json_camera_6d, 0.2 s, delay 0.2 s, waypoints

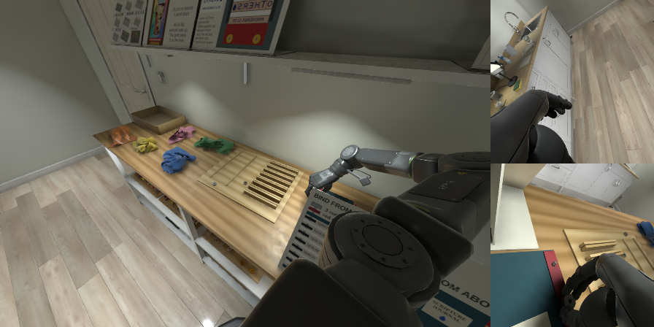R 306 147 708, 1 79 62, -99 9 -10, 13, tips 14 32 124, 24 60 125, 6 62 125, -10 41 58, -21 40 53. L -473 304 65, 0 78 62, 96 18 -22, 96, tips 15 12 123, 21 -106 124, 4 -106 125, -13 -107 122, -28 -104 102. Base. Head -43 39. Camera 622, 0 -78 -62
{"right": {"position": [0.306, 0.147, 0.708], "rotation": [0.130, 0.611, -0.781, -0.991, 0.086, -0.098], "gripper": 0.013, "thumb": [0.014, 0.032, 0.124], "index": [0.024, 0.060, 0.125], "middle": [0.006, 0.062, 0.125], "ring": [-0.010, 0.041, 0.058], "little": [-0.021, 0.040, 0.053]}, "left": {"position": [-0.473, 0.304, 0.065], "rotation": [0.289, -0.597, 0.749, 0.957, 0.182, -0.224], "gripper": 0.096, "thumb": [0.015, 0.012, 0.123], "index": [0.021, -0.106, 0.124], "middle": [0.004, -0.106, 0.125], "ring": [-0.013, -0.107, 0.122], "little": [-0.028, -0.104, 0.102]}, "base": [0.000, 0.000, 0.000], "head": [-0.753, 0.673]}

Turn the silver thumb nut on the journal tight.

{"right": {"position": [0.306, 0.147, 0.707], "rotation": [-0.567, 0.511, -0.646, -0.824, -0.357, 0.440], "gripper": 0.000, "thumb": [0.016, 0.042, 0.121], "index": [0.022, 0.055, 0.124], "middle": [0.006, 0.055, 0.123], "ring": [-0.011, 0.042, 0.057], "little": [-0.021, 0.041, 0.052]}, "left": {"position": [-0.474, 0.304, 0.065], "rotation": [0.295, -0.596, 0.747, 0.955, 0.186, -0.229], "gripper": 0.096, "thumb": [0.015, 0.012, 0.123], "index": [0.021, -0.106, 0.124], "middle": [0.004, -0.106, 0.125], "ring": [-0.013, -0.107, 0.122], "little": [-0.028, -0.104, 0.102]}, "base": [0.000, 0.000, 0.000], "head": [-0.751, 0.672]}
